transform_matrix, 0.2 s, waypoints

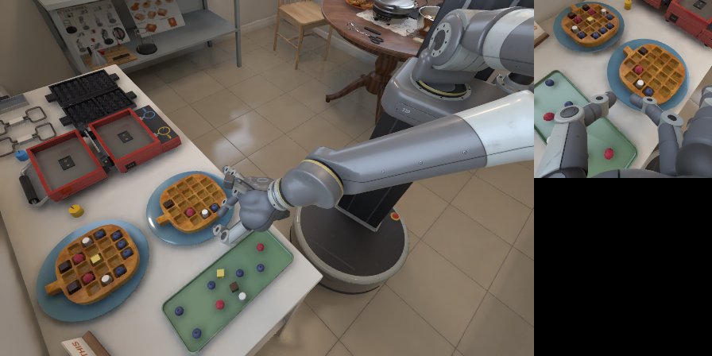R 633 -245 87, 34 -60 -73, -87 -50 1, 22, tips 0 -24 176, 30 124 157, 0 21 178, -30 125 157. Camera 823 -2 635, -51 -34 -79, -60 80 5
matrix: 0.370 -0.866 0.337 0.633 -0.626 -0.500 -0.599 -0.245 0.687 0.010 -0.727 0.087; gripper: 0.022; thumb: 0.000 -0.024 0.176; index: 0.030 0.124 0.157; middle: 0.000 0.021 0.178; ring: -0.030 0.125 0.157

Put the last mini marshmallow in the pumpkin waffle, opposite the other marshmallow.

matrix: 0.368 -0.869 0.331 0.639 -0.631 -0.495 -0.597 -0.234 0.683 0.011 -0.731 0.086; thumb: 0.000 -0.024 0.175; index: 0.030 0.124 0.158; ring: -0.030 0.124 0.156
